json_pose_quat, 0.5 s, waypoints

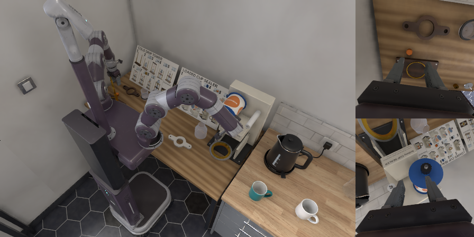R 389 -455 389, 66 31 -69, -5 93 37, 52. L 385 487 147, 1 -1 -100, -7 -100 0, 52. Base. Camera -383 -723 1352, 50 40 -77, 62 -78 -1
{"right": {"position": [0.389, -0.455, 0.389], "rotation": [0.349, 0.045, 0.917, 0.187], "gripper": 0.052}, "left": {"position": [0.385, 0.487, 0.147], "rotation": [0.002, 0.999, -0.037, 0.006], "gripper": 0.052}, "base": [0.000, 0.000, 0.000]}

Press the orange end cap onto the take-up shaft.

{"right": {"position": [0.389, -0.456, 0.389]}, "left": {"position": [0.380, 0.500, 0.134], "rotation": [-0.003, 1.000, -0.020, 0.007]}}
